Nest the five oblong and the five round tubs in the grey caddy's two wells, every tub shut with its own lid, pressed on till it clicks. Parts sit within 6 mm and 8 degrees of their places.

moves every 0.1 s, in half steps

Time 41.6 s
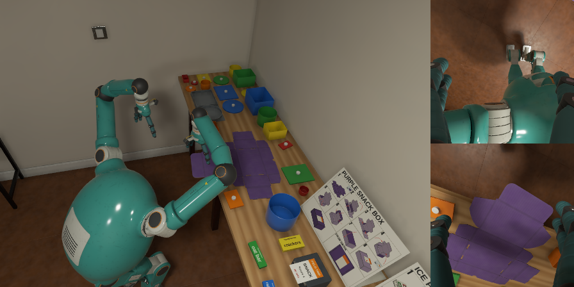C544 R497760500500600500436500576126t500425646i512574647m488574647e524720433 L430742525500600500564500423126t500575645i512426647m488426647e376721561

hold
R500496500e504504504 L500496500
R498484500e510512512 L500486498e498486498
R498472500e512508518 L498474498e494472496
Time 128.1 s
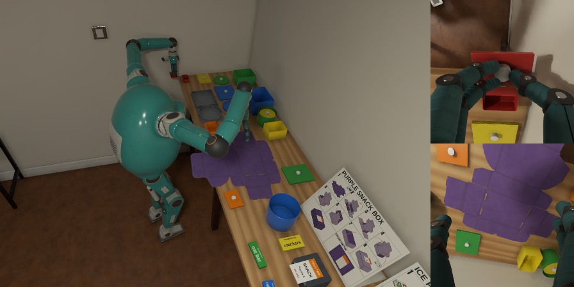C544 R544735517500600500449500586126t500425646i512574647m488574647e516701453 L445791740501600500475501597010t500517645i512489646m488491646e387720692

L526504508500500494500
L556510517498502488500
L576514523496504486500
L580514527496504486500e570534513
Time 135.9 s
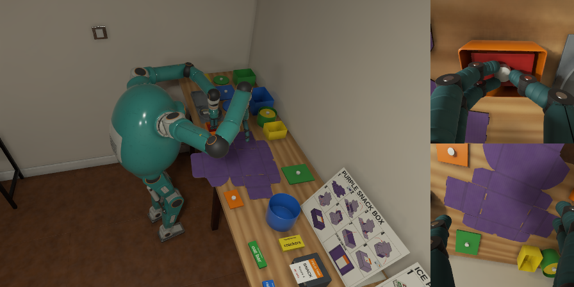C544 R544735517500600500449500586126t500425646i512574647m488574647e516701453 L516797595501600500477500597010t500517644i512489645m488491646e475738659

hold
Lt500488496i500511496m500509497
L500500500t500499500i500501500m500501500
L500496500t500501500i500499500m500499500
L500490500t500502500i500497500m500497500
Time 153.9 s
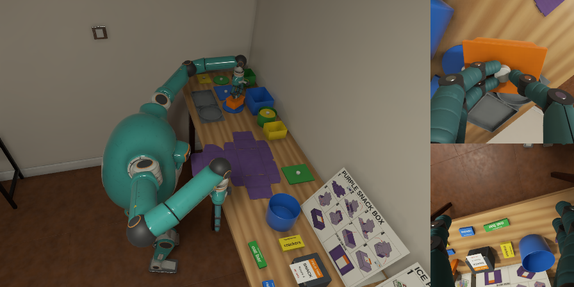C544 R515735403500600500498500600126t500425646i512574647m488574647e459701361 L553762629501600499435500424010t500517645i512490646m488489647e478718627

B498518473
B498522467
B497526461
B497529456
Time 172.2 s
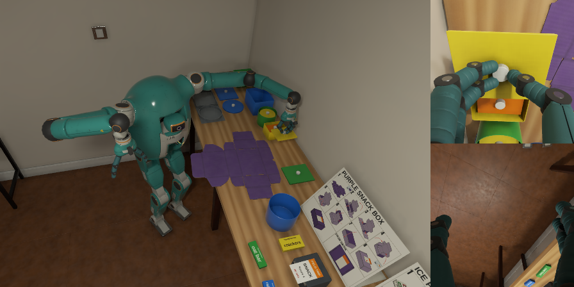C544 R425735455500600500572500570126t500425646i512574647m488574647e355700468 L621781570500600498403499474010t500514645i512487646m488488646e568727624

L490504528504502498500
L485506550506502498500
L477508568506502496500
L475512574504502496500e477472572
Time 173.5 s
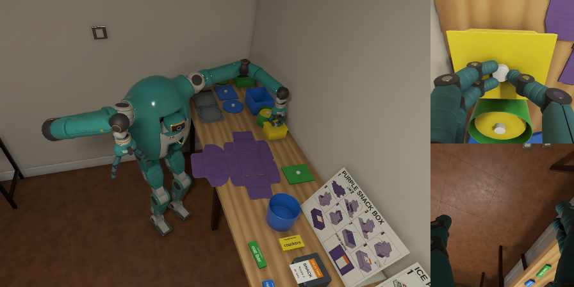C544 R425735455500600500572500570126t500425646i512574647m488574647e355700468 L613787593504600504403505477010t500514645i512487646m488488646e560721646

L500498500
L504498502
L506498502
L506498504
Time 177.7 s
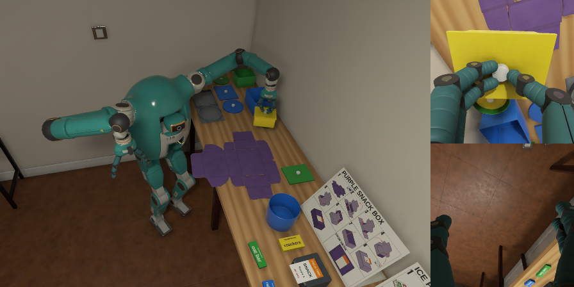C544 R425735455500600500572500570126t500425646i512574647m488574647e355700468 L591757587501600497402501518010t500514645i512487646m488488646e554709653

B499501500
B496504506
B490510517
B483516529
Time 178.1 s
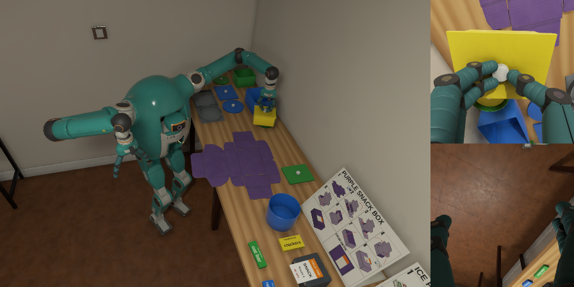C544 R427736456500600500570500571126t500425646i512574647m488574647e358700469 L591757593501600498401501515010t500514645i512487646m488488646e552709659

B477522538
B471526546
B467529552
B465531556
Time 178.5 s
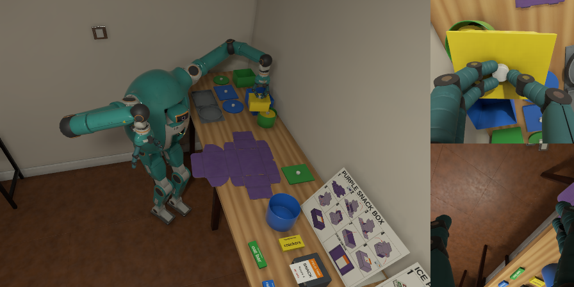C544 R441735470500600500561500579126t500425646i512574647m488574647e372700475 L587757624501600498400501504010t500514645i512487646m488488646e538709689

B465532558
B465531557
B467529553
B471526547
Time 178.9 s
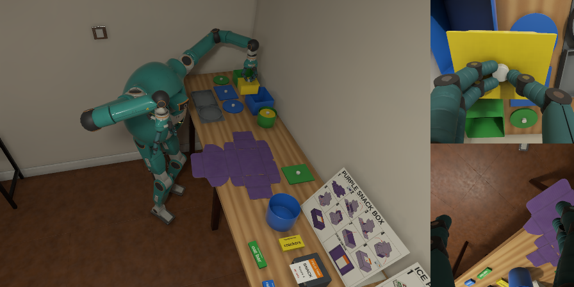C544 R457735493500600500547500588126t500425646i512574647m488574647e388700486 L575757670502600497401501486010t500514645i512487646m488488646e515709725

B477522539
B482517530
B489511520
B495504509
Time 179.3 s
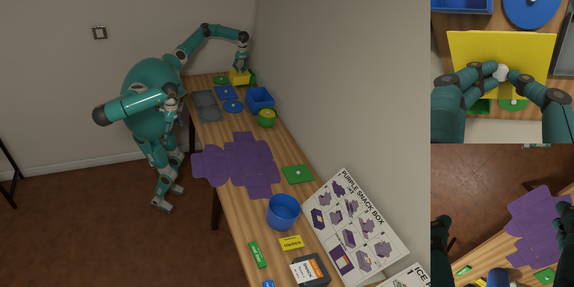C544 R465735510500600499536501593126t500425646i512574647m488574647e397700493 L562757700502600498403501475010t500514645i512487646m488488646e500709743

hold
hold
hold
hold
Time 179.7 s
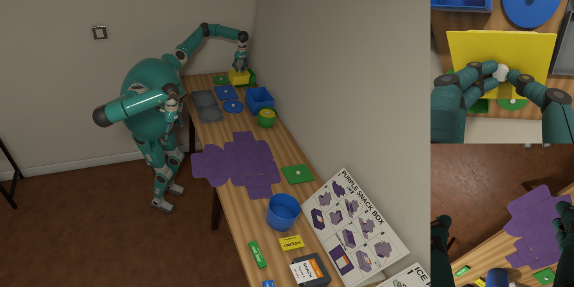C544 R466735509500600500536500593126t500425646i512574647m488574647e397700492 L562757699502600498403501475010t500514645i512487646m488488646e500709743

hold
hold
hold
hold
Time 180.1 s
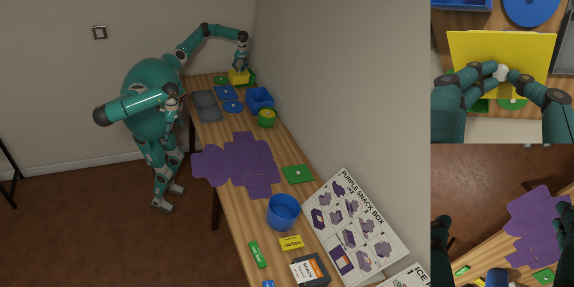C544 R466735509500600500536500593126t500425646i512574647m488574647e397700493 L561757699502600498403501475010t500514645i512487646m488488646e499709743

hold
L510502526
L521504554
L529506578
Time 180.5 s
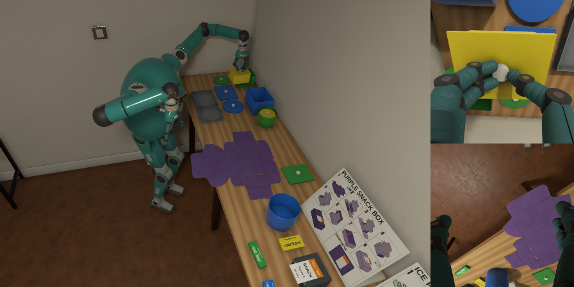C544 R466735509500600500536500593126t500425646i512574647m488574647e397700493 L564757705502600498403501475010t500514645i512487646m488488646e498708744

L535506594
L537508600
L537508598
L537508596
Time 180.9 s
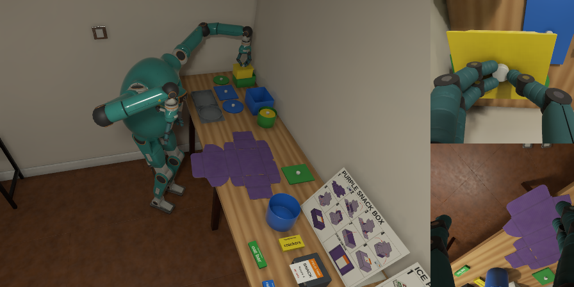C544 R466735509500600500536500593126t500425646i512574647m488574647e397700493 L572759726502600497403501475010t500514645i512487646m488488646e498709744

L535508590
L527506570
L519502548
L510500524
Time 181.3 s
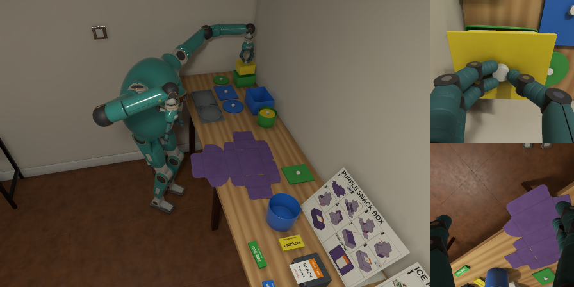C544 R466735509500600500536500593126t500425646i512574647m488574647e397700493 L578761742502600497403501475010t500514645i512487646m488488646e502713743

L502498506
hold
hold
L498522502500504500500
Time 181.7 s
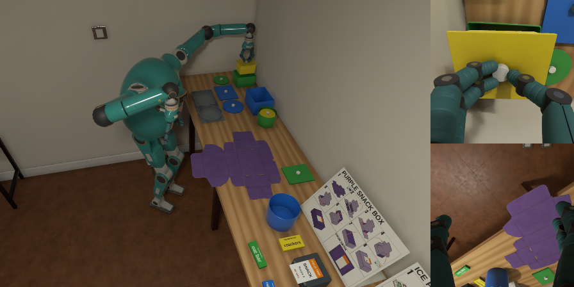C544 R466735509500600500536500593126t500425646i512574647m488574647e397700493 L578761743502600498403502475010t500514645i512487646m488488646e503713743

L496550502500506500500
L496572502
L498580502
L500574500
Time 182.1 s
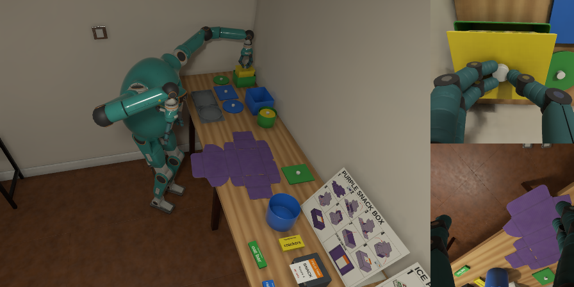C544 R466735509500600500536500593126t500425646i512574647m488574647e397700493 L578776743502600498403502477010t500514645i512487646m488488646e501716744

L500562498498502498500
L500544498
L498530500500500500500
L500516500
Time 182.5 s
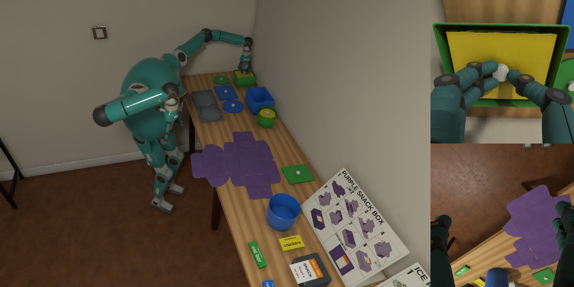C544 R466735509500600500536500593126t500425646i512574647m488574647e397700493 L578787743503600497403502478010t500514645i512487646m488488646e502719745

L500508500
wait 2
Lt500487495i500510497m500510497
L500500500t500501500i500501500m500501500
L500496500t500502500i500499500m500499500
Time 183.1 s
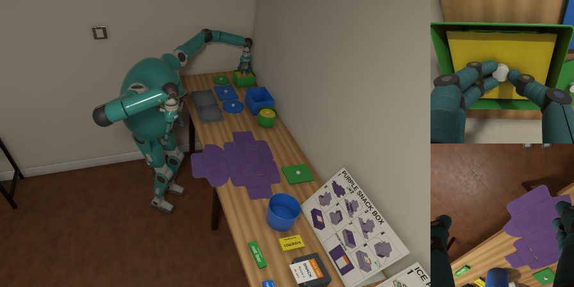C544 R466735509500600500536500593126t500425646i512574647m488574647e397700493 L578787743503600497403502477011t500515645i512486647m488488647e502719744

L500492500t500502500i500498500m500498500
L500482500t500503499i500496499m500496499
L500472500t500507500i500492500m500490500
L500472500t500514500i500485500m500483500
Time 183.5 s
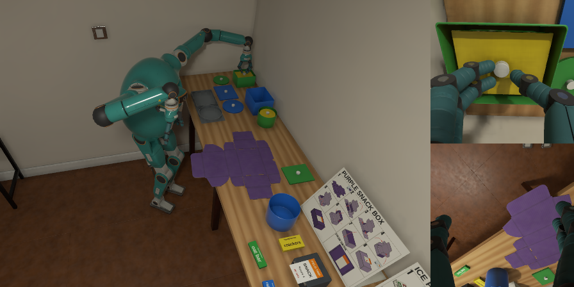C544 R466735509500600500536500593126t500425646i512574647m488574647e397700493 L578784743503600497403502477020t500520645i512482646m488483646e501718744

L500478500
L500486500
hold
Lt500501501m500499500
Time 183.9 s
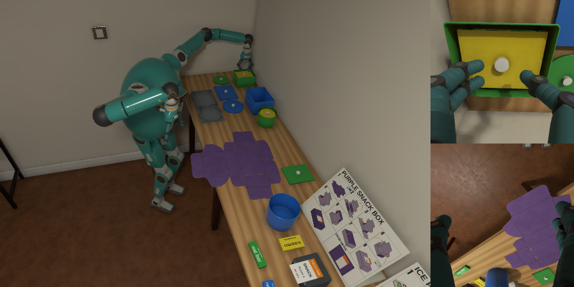C544 R466735509500600500536500593126t500425646i512574647m488574647e397700493 L578780743503600497403502477046t500532646i512469647m488469647e501717744

hold
Lt500501500
Lt500507502i500494502m500494502
Lt500517503i500480503m500480503
Lt500534502i500468502m500471502
Lt500536498i500468499m500465498
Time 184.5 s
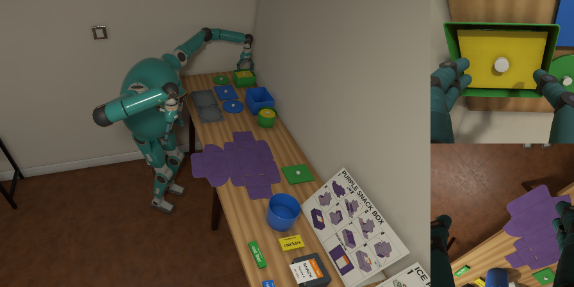C544 R466735509500600500536500593126t500425646i512574647m488574647e397700493 L578780743503600497403502477081t500549649i512451650m488452650e501717744

Lt500525497i500478497m500475497
Lt500512497i500486497m500485497
Lt500505498i500493498
Lt500502499
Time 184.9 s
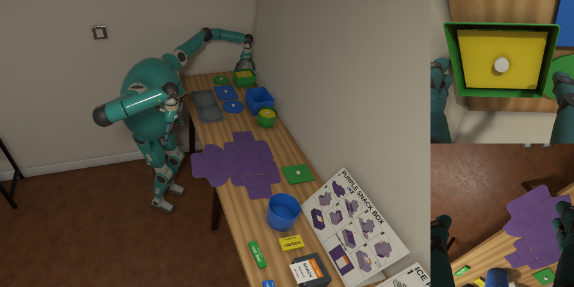C544 R466735509500600500536500593126t500425646i512574647m488574647e397700493 L578781743503600497403502478126t500575646i512427647m488426647e501717744

L500498500t500496500i500503500m500504500
L500480496t500487500i500512500m500512500
L498462488
L493468460500496500500t500490499i500510499m500510499
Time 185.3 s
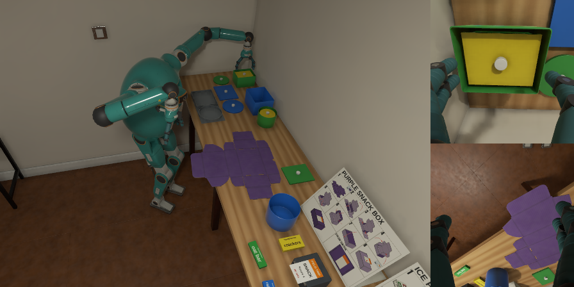C544 R466735509500600500536500593126t500425646i512574647m488574647e397700493 L578775741503600497403502477108t500563646i512438647m488438647e501716744

L489486430500494502500t500493499i500510499m500511499e496482498
L487496410500494502500t500495500i500511500m500511500e500488498
L485500402500494502500t500495500i500512500m500512500
L483504400500494502500t500494500i500512497m500513496
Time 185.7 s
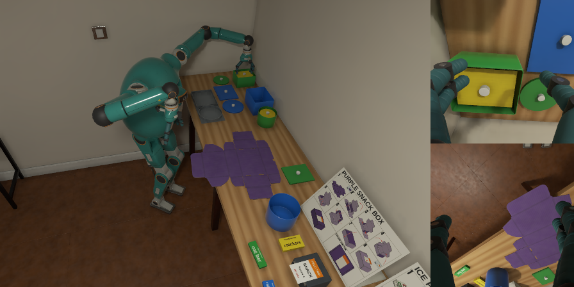C544 R466735509500600500536500593126t500425646i512574647m488574647e397700493 L575774724502600498404501473091t500557646i512449647m488449647e501714744

L483504398500492502500t500492500i500512493m500512493
L485502398500492500500t500492500i500513487m500514486
L485502400500494500500t500491498i500511487m500510488
L485502402500494502500t500491494i500504493m500504493
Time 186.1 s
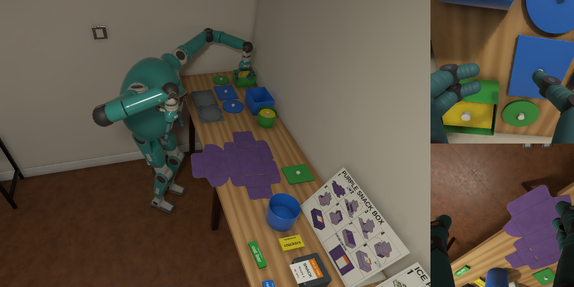C544 R466735509500600500536500593126t500425646i512574647m488574647e397700493 L571775699501600499405501467061t500545644i512468633m488468633e506717741

L485502408500494502500t500491491i500503496m500502497
L489502428500494500500t500490488
L493502452t500490493i500501499
L496502476t500492501i500505498m500506498
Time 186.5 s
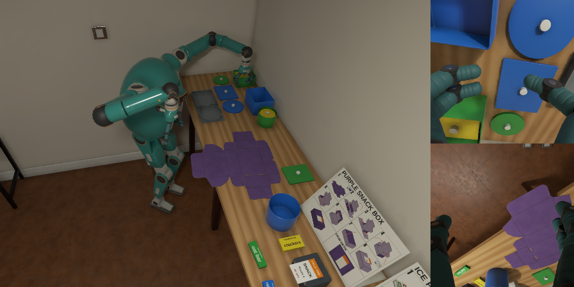C544 R466735509500600500536500593126t500425646i512574647m488574647e397700493 L568775685500600499407500464047t500533633i512469631m488469631e512721736

Lt500502502i500500499m500500499
Lt500500496m500499500
Lt500497496i500503499m500502499
Lt500501498i500499501m500499501
Lt500501498
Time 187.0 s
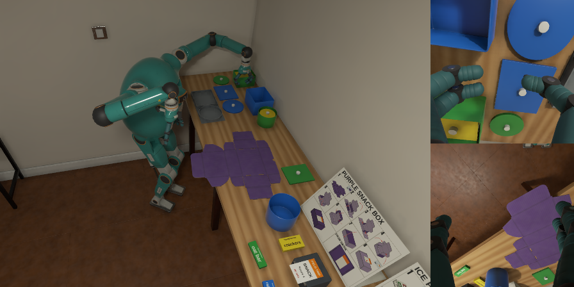C544 R466735509500600500536500593126t500425646i512574647m488574647e397700493 L568775684500600499407500464044t500532632i512471630m488471630e513721736

Lt500501498m500498501
hold
hold
B500498504
B501493515
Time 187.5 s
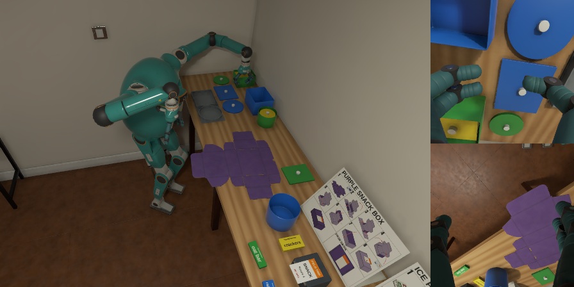C544 R467735509500600500535500594126t500425646i512574647m488574647e397700492 L567775686500600499407500464045t500532630i512469631m488470631e512721736

B503486530
B504480545
B505474557
B506471565
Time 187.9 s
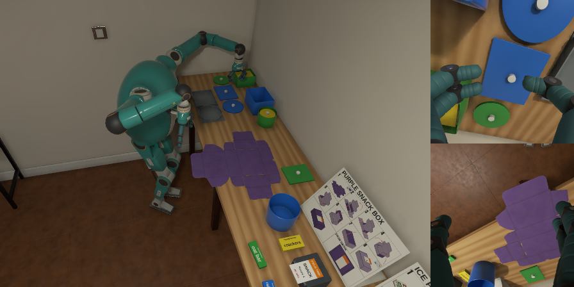C544 R482735506500600500521500598126t500425646i512574647m488574647e413700481 L556775695501600499413500450045t500532630i512469631m488470631e496721738

B507469568
B506470567
B506473562
B505477554
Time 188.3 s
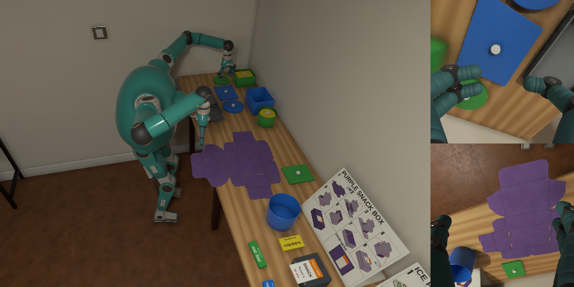C544 R503735506500600500501500600126t500425646i512574647m488574647e441700467 L538775706501600499425500434045t500532630i512469631m488470631e470721735

B504482541
B502488526
B501495511
hold
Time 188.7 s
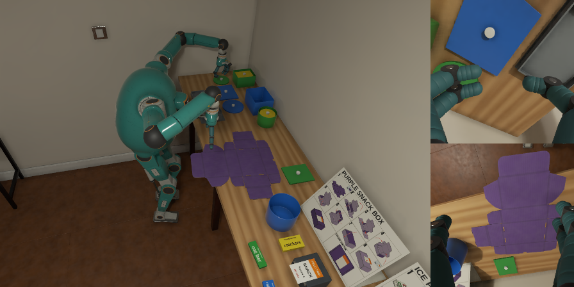C544 R510735506500600500494500600126t500425646i512574647m488574647e454700463 L531775708501600499430500429045t500532630i512469631m488470631e459721733

hold
hold
hold
hold
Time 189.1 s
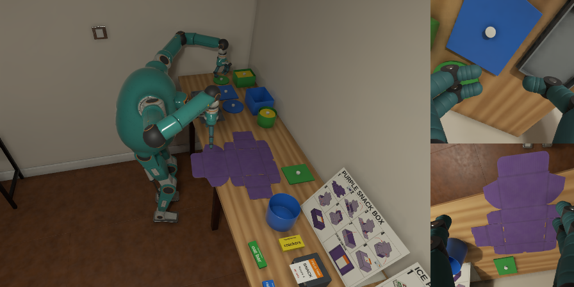C544 R510735507500600500494500600126t500425646i512574647m488574647e454700463 L531775709501600499429500429045t500532630i512469631m488470631e459721733

L502508522
L507520548
L511528570
L513532584
